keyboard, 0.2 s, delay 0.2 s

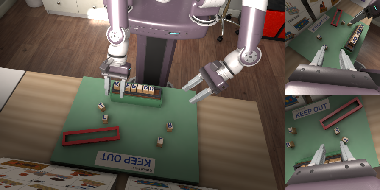R -73 636 469, -7 90 -42, -98 2 21, 48. L 201 584 435, -69 69 -22, -31 -1 95, 48. Base. Camera 765, 4 81 59, 100 -5 0

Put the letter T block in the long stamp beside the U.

R> a12 f6 s3 e8
